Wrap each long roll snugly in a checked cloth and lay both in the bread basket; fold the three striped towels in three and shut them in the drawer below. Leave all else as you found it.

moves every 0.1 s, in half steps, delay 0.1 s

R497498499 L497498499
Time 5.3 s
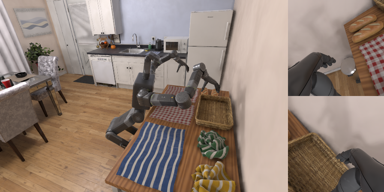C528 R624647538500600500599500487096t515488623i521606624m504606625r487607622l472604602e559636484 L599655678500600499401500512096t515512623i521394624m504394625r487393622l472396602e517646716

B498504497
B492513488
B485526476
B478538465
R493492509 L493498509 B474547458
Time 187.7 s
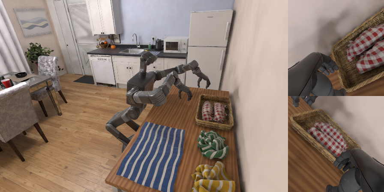C528 R575663543500600499597500476050t515514624i521579625m504579626r487580622l472582609e518619480 L627659581499600500405500531049t515485625i521421626m504420626r488420622l472418609e588643661

R508508612500494500500e566484583 L520504526499490498500e496498515
R508510612502494499500e561488587 L520504526500490500500
R508508612502494499500 L519502524500490500500
R509510613502494499500 L519504524500490500500
R510508611500494500500 L521506524502490499500
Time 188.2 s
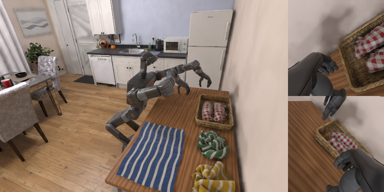C528 R578665572500600500598500481050t515514624i521579625m504579626r487580622l472582609e534616502 L632661588499600500403499522049t515485625i521421626m504420626r488420622l472418609e587643664

R510508609500494500500 L521504524502490499500
R509508603502494499500e528498592 L518504523500492500500
R506506591502494499500 L515502520499492498500
R505504572 L511502515499494498500
R502504556 L508500509500496500500
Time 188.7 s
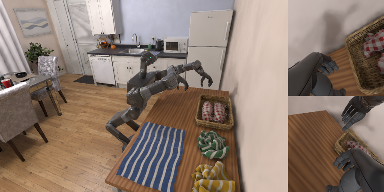C528 R580668597499600499599501486050t515514624i521579625m504579626r487580622l472582609e541616524 L638663594500600500401500515049t515485625i521421626m504420626r488420622l472418609e586644666

R502500530501498497500 L505498507
hold
hold
R497498497
hold
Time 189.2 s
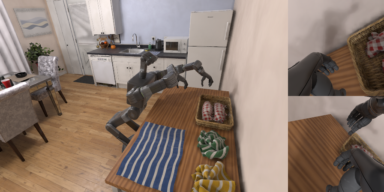C528 R581668603500600500599500487050t515515624i521579625m504579626r487580622l472582609e541616528 L639663595499600500401499514049t515485625i521421626m504420626r488420622l472418609e586644667

hold
L497498499
R496498495 L497498497
L496498495
hold
hold
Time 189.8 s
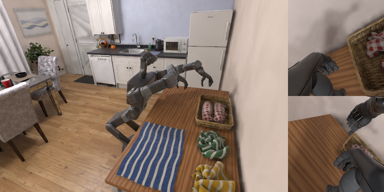C528 R581668603500600500599500487050t515514624i521579625m504579626r487580622l472582609e541616527 L639663595500600500401500514049t515485625i521421626m504420626r488420622l472418609e586644666

hold
B500499500
L497496499 B499495498
B496488496
B493478492
B490469489
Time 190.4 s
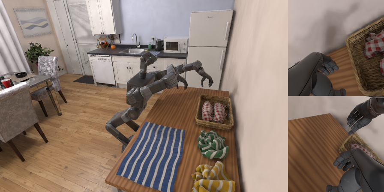C528 R579669600500600500599500486050t515515624i521579625m504579626r487580622l472582609e537616522 L637663592499600499401499514049t515485625i521421626m504420626r488420622l472418609e584644661

B487461486
B484454484
L498498501 B482448481
B480443479
B479440478
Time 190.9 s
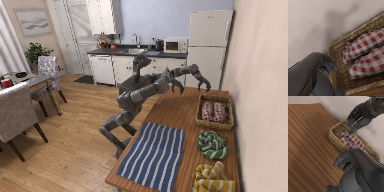C528 R562668574500600500598500480050t515515624i521579625m504579626r487580622l472582609e514616498 L619663562499600500402500521049t515485625i521421626m504420626r488420622l472418609e570644634

B478436477
B478435477
B477434476
B477436477
B478438478
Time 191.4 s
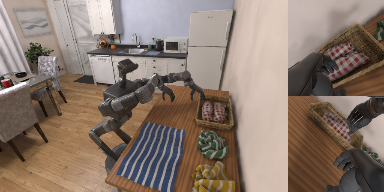C528 R535668539500600500596500472050t515515624i521579625m504579626r487580622l472582609e481616468 L591663522499600500404500529049t515485625i521421626m504420626r488420622l472418609e548644598

B480441479
B482446480
B483451482
B485458485
B488466488
